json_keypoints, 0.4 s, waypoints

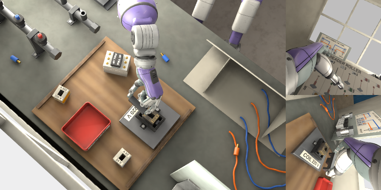R 622 -200 112, 56 -29 -78, 46 89 0, 41, tips 14 7 125, 16 82 125, 6 45 63, -10 43 56. L 381 303 271, 37 -88 -30, -89 -25 -37, 96, tips 15 12 123, 21 -106 124, 4 -106 125, -13 -107 122. Base. Camera 913 -144 1125, -30 -5 -95, -33 94 5
{"right": {"points": [555.3, -165.7, 205.9, 607.9, -227.4, 112.4, 636.1, -173.4, 112.4], "thumb": [14.5, 7.4, 124.5], "index": [15.8, 82.0, 125.4], "middle": [6.2, 44.7, 63.0], "ring": [-9.8, 43.1, 56.1]}, "left": {"points": [336.5, 408.9, 306.9, 329.5, 288.7, 249.7, 433.2, 318.2, 292.6], "thumb": [15.0, 12.0, 123.1], "index": [21.1, -105.6, 124.2], "middle": [3.9, -106.2, 125.3], "ring": [-12.6, -106.9, 121.5]}, "base": [0.0, 0.0, 0.000]}

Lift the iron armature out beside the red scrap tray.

{"right": {"points": [553.3, -237.0, 185.7, 596.9, -303.0, 92.6, 626.0, -267.8, 92.5], "thumb": [15.7, 38.1, 120.3], "index": [17.7, 51.7, 119.2], "ring": [-9.8, 43.2, 56.1]}, "left": {"points": [336.3, 408.7, 307.1, 329.4, 288.6, 249.8, 433.0, 318.1, 292.7]}, "base": [-0.3, -0.2, 0.000]}
